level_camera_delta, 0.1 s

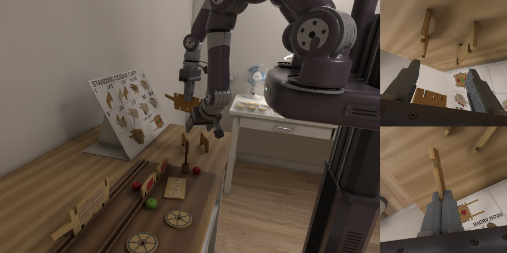R 10 256 1078, -2 100 0, -54 -1 -84, 5. L 53 329 922, -19 71 68, -96 2 -29, 71. Base. Camera 432, 2 33 94, 100 -7 0

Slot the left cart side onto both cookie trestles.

R506506479500482499499 L496517510509504505500 B500500500
